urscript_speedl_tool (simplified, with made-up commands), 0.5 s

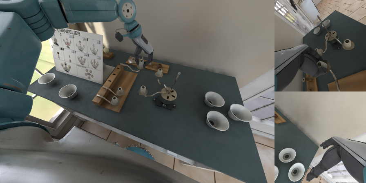R 528 198 198, 0 100 0, 35 0 94, 96, tips 15 -12 123, 21 106 124, 4 106 125. L 23 319 401, -17 99 2, -98 -17 12, 18, tips 15 -29 124, 21 -63 125, 4 -62 125. Base. Head 20 56. Camera 507, 0 83 56, 100 0 0

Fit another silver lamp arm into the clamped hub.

right: speedl(in_tool([0.000, 0.000, 0.000, 0.00, 0.00, 0.00]), a=5)
right: rq_move(0)
right: set_thumb([0.000, 0.000, 0.000])
right: set_index([0.000, 0.000, 0.000])
right: set_middle([0.000, 0.000, 0.000])
left: speedl(in_tool([0.040, -0.232, -0.112, 0.08, 0.08, -0.66]), a=5)
left: rq_move(247)
left: set_thumb([0.000, 0.000, 0.000])
left: set_index([0.000, 0.000, 0.000])
left: set_middle([0.000, 0.000, 0.000])
set_base([0.000, 0.000, 0.000])
set_head([0.00, 0.00])
